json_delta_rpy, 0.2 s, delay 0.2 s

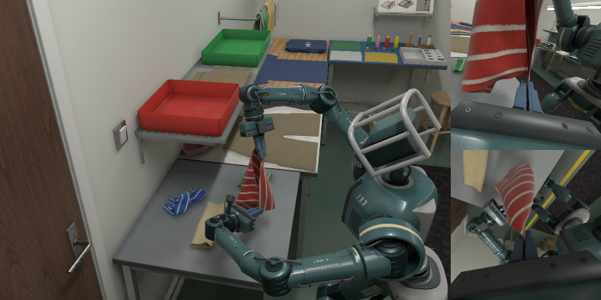R 450 -77 360, -26 28 -92, -74 -67 0, 2. L 450 -35 147, -57 -80 -16, -81 58 1, 2. Base. Camera 261 1128 1095, 22 -83 -51, -97 -24 -3

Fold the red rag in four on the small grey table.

{"right": {"position": {"x": -4.3, "y": -2.9, "z": -0.1}, "rotation": {"roll": 0.9, "pitch": 0.3, "yaw": -1.6}, "grip": 0.00}, "left": {"position": {"x": -4.2, "y": 4.8, "z": 4.7}, "rotation": {"roll": 2.5, "pitch": -1.2, "yaw": 1.0}, "grip": 0.00}}
